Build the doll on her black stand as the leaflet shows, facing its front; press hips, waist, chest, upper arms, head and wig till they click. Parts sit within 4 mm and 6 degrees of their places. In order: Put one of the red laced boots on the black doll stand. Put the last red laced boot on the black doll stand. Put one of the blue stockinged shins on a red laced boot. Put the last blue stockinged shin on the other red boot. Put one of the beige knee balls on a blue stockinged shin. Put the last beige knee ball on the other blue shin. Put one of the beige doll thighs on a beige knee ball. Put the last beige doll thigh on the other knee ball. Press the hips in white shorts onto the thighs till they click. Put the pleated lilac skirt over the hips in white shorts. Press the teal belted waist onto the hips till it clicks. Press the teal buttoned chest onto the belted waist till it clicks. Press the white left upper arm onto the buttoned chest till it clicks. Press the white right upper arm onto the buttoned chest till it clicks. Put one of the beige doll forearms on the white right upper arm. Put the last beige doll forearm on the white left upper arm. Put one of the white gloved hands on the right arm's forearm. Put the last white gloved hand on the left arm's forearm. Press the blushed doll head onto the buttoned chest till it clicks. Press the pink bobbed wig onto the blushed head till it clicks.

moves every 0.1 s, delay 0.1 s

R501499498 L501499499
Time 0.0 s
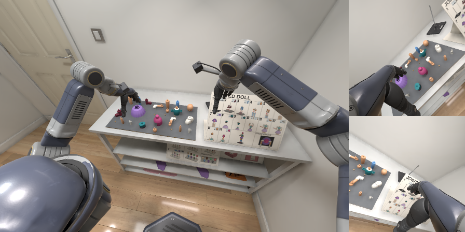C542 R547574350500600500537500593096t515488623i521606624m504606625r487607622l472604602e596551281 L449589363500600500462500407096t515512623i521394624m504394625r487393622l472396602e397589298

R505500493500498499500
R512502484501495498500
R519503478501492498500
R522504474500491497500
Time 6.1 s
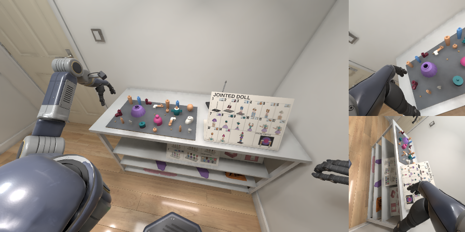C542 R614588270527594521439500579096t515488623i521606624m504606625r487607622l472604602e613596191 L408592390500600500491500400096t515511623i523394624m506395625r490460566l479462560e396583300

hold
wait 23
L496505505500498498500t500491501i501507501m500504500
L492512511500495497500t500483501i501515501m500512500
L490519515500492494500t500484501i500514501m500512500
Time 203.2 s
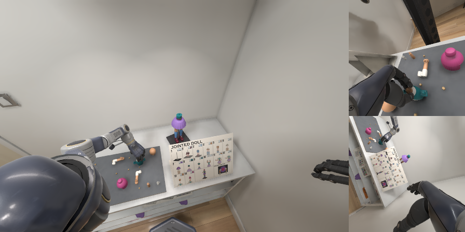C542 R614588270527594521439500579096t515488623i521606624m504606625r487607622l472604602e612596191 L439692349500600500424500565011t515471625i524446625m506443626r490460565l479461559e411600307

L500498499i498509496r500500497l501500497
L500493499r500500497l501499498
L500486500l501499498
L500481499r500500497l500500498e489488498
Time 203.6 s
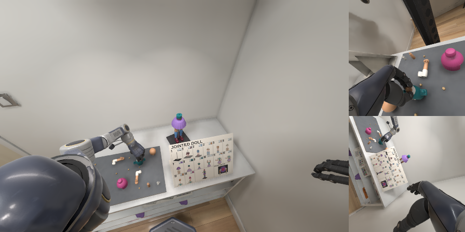C542 R614588270527594521439500579096t515488623i521606624m504606625r487607622l472604602e613596190 L439690348500600500424500565009t515469625i524446625m506443626r490460561l479460555e409598306

L500483498
Lm500512494r500499497l500500498
L500498499
hold
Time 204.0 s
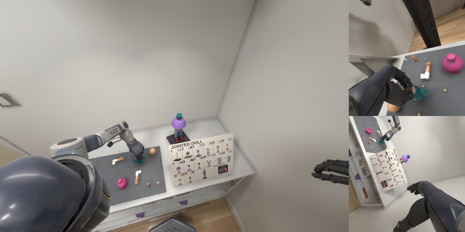C542 R614588270527594521439500579096t515488623i521606624m504606625r487607622l472604602e613596191 L439685348500600500424500565009t515469625i524446625m507443626r490460558l479460553e407595306

Lr500499498l500499499
hold
hold
L500499500r499498499l500499499
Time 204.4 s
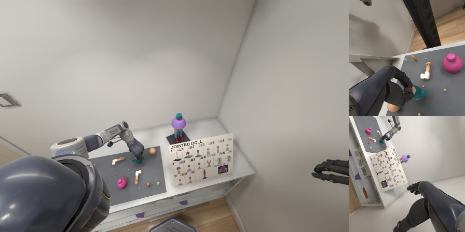C542 R614588270527594521439500579096t515488623i521606624m504606625r487607622l472604602e613596191 L439685348500600500424500565009t515469625i524446625m508443626r490458556l478459551e407595305

hold
hold
hold
L501498499500495500500
L502496500500489500500
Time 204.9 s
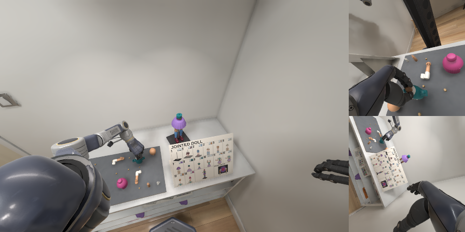C542 R614588270527594521439500579096t515488623i521606624m504606625r487607622l472604602e613596190 L439685349500600500423500564009t515469625i524446625m508443626r490457556l478458551e406596305

L503492502500484499500
L505489503500481499500
L507487504501480500500e487497487
L509486506501480500500e488495488
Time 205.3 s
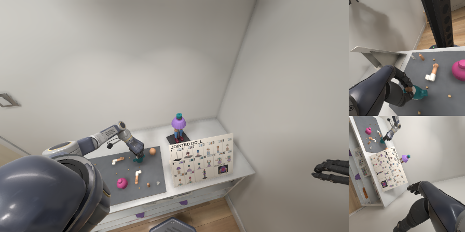C542 R614588270527594521439500579096t515488623i521606624m504606625r487607622l472604602e613596191 L441681350500600500410500543009t515469625i524446625m508443626r490457556l478458551e401595299

L510484507500480499500
L511483508500480499500
L512482509500480500500t503478492
L512481509501479500500e491493491
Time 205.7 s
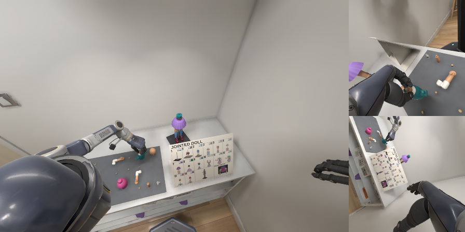C542 R614588270527594521439500579096t515488623i521606624m504606625r487607622l472604602e613596191 L446675354500600500401500513009t515469625i524446625m508443626r490457556l478458551e397594294

L513481509501479500500e491491492
L513480509500480500500e492491494
L514480509500480499500e493490496
L514480510501479499500
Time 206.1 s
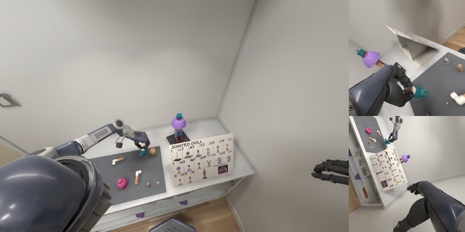C542 R614588270527594521439500579096t515488623i521606624m504606625r487607622l472604602e613596191 L452666358500600500402500482009t516469625i524446625m508443626r490457556l478458551e393589291

L515480511501479500500
L515479511500480500500
L515479511500480500500e498476512
L515479511500479500500e500471516
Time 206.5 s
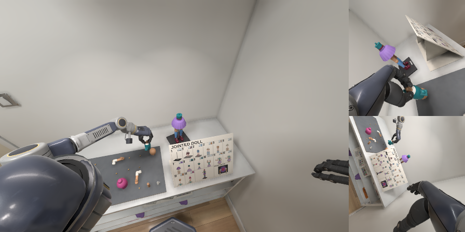C542 R614588270527594521439500579096t515488623i521606624m504606625r487607622l472604602e613596191 L458657364500600501412500452009t516469625i524446625m508443626r490457556l478458551e392581294

L516480511500479500500e503468519
L516479511501479499500e506468520
L517479511501479499500
L517479511500479500500
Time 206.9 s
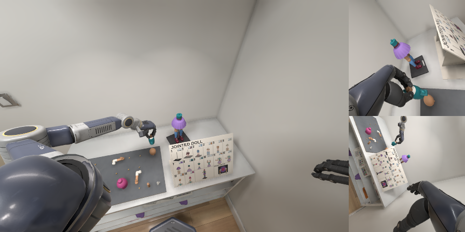C542 R614588270527594521439500579096t515488623i521606624m504606625r487607622l472604602e613596191 L465648369500600502432501427009t516469625i524446625m508443626r490457556l478458551e394567302

L517479512500479500500
L517479513500479499500
L516480513500479499500
L516480513501479500500e519500521
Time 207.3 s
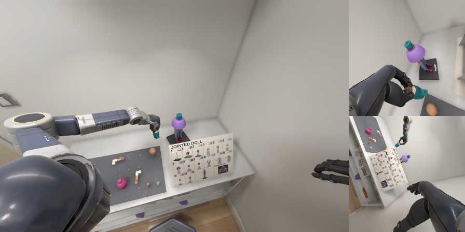C542 R614588270527594521439500579096t515488623i521606624m504606625r487607622l472604602e613596191 L473639375500600501458501409009t516469625i524446625m508443626r490457556l478458551e399567309

L517480513501479500500e522497523
L518480513500479500500e525497524
L517481512500479501500e529495525
L517481512500480501500e531493524
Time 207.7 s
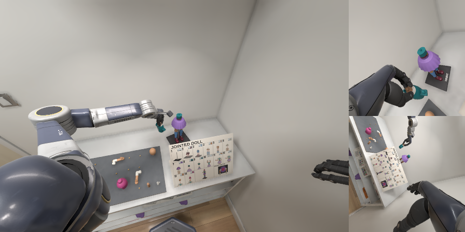C542 R614588270527594521439500579096t515488623i521606624m504606625r487607622l472604602e613596190 L481631381499600501488501401009t516469625i524446625m508443626r490457556l478458551e410565319

L517482513500480500500e534494523
L518483513501479500500e535495521
L518484513501479500500e538494520
L517484513500480500500e539492518
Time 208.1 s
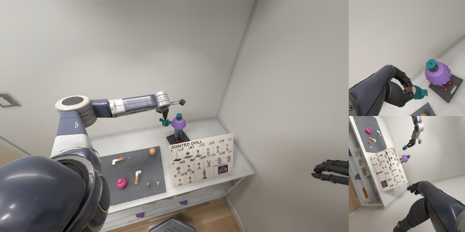C542 R614589270527594521439500579096t515488623i521606624m504606625r487607622l472604602e612596190 L489624387498600502520502402009t516469625i524446625m508443626r490457556l478458551e425563328

L517485513500480501500
L517485513500480501500
L517488513500480500500
L517489513501480500500
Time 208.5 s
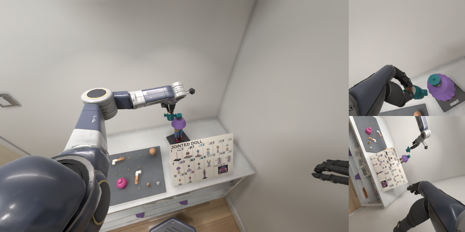C542 R614588270527594521439500579096t515488623i521606624m504606625r487607622l472604602e612596190 L497617393498600500549502413009t516469625i524446625m508443626r490457556l478458551e443561333

L517491513501480501500
L517493513500480501500
L515496511500481500500
L513498510501484500500
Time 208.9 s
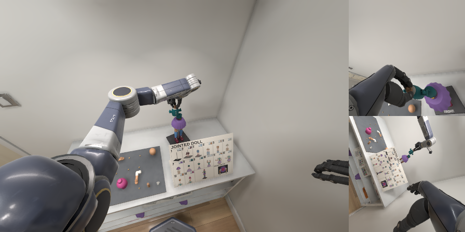C542 R614588270527594521439500579096t515488623i521606624m504606625r487607622l472604602e612596190 L505614399497600499574502432009t516469625i524446625m508443626r490457556l478458551e465561334

L509500508501487500500
L506501505500490500500
L502501502500495500500
hold
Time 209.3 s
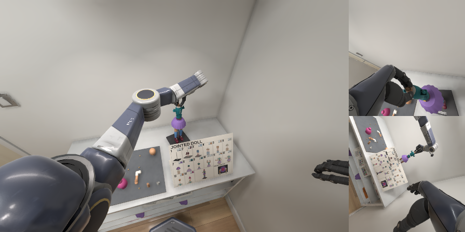C542 R614588270527594521439500579096t515488623i521606624m504606625r487607622l472604602e612596190 L510614402497600499585502447009t516469625i524446625m508443626r490457556l478458551e480562330

L497499499501500500500i498508497m498513494
hold
hold
hold
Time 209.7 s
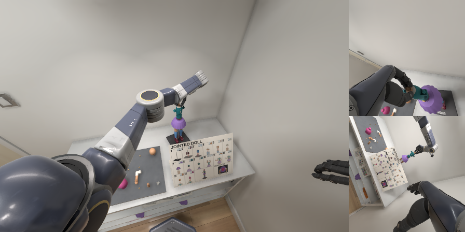C542 R614588270527594521439500579096t515488623i521606624m504606625r487607622l472604602e612596190 L510615402497600499585502447009t516469624i525445625m507443626r490457556l478458551e480562330

hold
hold
hold
L496499498
